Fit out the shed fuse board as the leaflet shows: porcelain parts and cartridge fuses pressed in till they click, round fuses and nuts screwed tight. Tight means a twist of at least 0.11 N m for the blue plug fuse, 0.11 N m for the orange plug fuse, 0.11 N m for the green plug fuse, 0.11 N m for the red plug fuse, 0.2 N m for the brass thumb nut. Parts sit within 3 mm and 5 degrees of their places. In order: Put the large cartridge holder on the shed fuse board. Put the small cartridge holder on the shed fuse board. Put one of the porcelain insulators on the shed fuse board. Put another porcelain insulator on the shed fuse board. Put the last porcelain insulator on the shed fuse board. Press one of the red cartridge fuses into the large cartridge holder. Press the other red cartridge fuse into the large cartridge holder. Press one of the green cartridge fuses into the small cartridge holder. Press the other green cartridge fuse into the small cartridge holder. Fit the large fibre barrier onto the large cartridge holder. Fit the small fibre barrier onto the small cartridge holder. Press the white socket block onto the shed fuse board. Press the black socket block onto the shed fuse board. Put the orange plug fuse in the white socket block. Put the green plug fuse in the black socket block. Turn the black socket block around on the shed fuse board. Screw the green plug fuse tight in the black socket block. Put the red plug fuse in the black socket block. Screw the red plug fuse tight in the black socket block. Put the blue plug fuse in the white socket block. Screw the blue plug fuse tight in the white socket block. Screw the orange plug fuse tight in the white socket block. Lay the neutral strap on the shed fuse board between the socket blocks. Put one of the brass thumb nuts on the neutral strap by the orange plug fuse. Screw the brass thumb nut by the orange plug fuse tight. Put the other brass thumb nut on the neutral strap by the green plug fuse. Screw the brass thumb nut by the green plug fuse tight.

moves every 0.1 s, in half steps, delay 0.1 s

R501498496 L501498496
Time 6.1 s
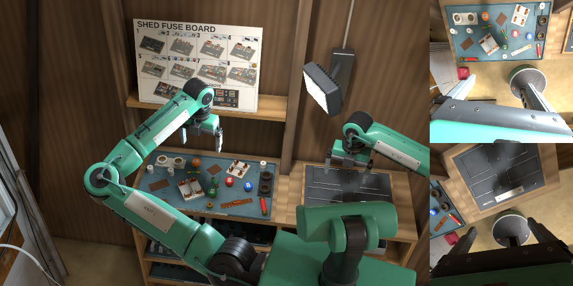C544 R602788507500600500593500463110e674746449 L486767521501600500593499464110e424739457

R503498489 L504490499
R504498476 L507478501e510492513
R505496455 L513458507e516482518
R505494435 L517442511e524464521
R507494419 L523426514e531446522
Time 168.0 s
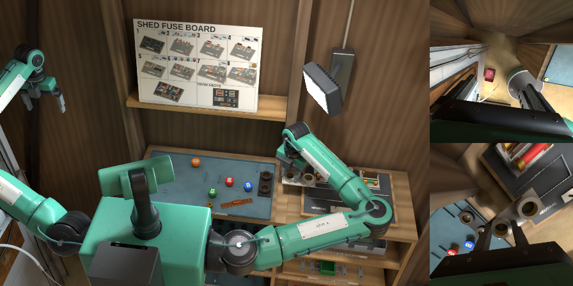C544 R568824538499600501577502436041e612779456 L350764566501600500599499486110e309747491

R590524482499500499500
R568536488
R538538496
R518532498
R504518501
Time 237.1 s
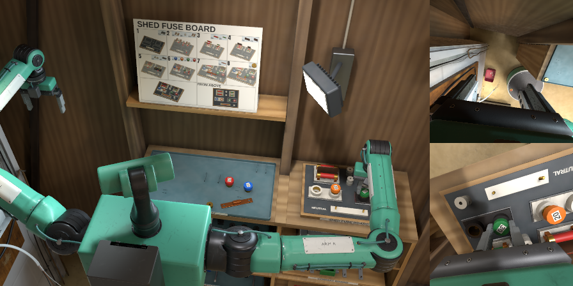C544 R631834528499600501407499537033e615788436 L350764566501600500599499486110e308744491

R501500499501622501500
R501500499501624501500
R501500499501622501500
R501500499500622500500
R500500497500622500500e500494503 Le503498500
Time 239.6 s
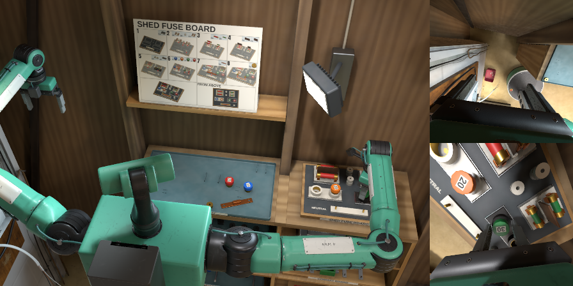C544 R631834528499600501547500588042e615789436 L350764566501600500599500486110e308745491

R499498499500380500500e500494503 Le503498503
R500498497500382500500
R499496499501382499500
R500498497501382499500
R499496499500382500500
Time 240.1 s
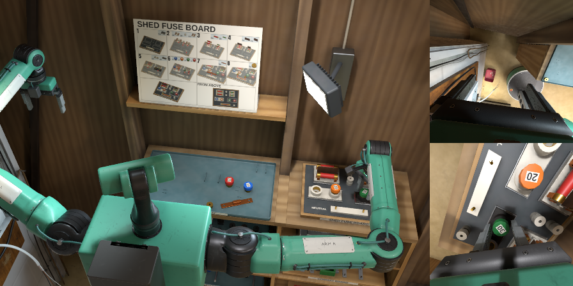C544 R631834528499600501445499584042e615788436 L350764566501600500599499486110e308745491

R499498499500382500500
R499500499501380501500
R500498497501382501500
R499496499501382499500
R499498499501382499500
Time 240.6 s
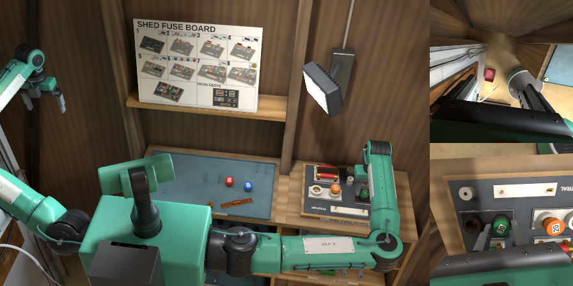C544 R631834528499600501400499492042e615788436 L350764566501600500599500486110e308745491

R499498499500382500500
R499498499500382500500
R499498499500382500500
R500498497500382500500e501494501
R499498499501382501500
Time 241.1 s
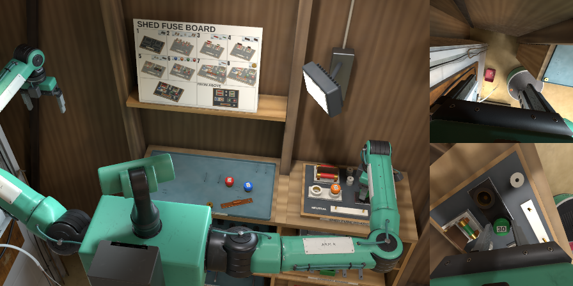C544 R631834528499600501459500409042e615789436 L350764566501600500599499486110e308745491

R499496499501406501500
R500500497500452500500
hold
R499498499
hold
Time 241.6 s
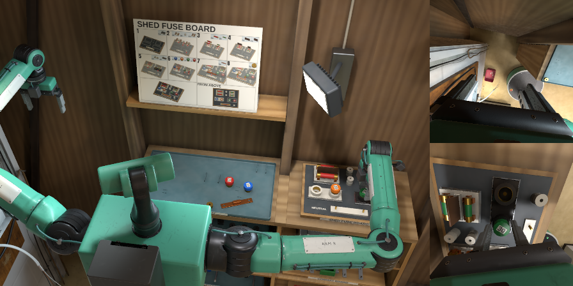C544 R632834528499600501511501401042e615788436 L350764566501600500599499486110e308744491

R499496499500502500460
R499496499500500500460
R499498499500500500460
hold
hold
R499498499501500499462
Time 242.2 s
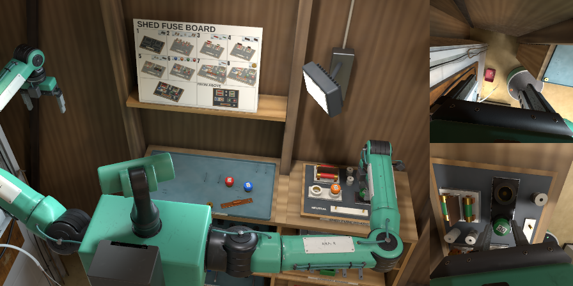C544 R631834528499600501511501401038e615788436 L350764566501600500599499486110e308744491

hold
hold
R499498499500526500500
R500498500500570500500
R500498500500604500500
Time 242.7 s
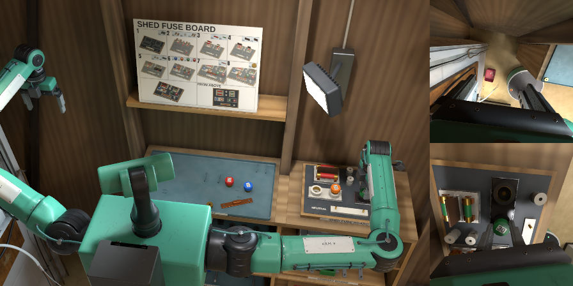C544 R631834528499600501504501400033e615788436 L350764566501600500599499486110e308744491

R499498499500616500500
R499498499500618500500
R500498497500618500500
R500498497500618500500
R500498497500618500500
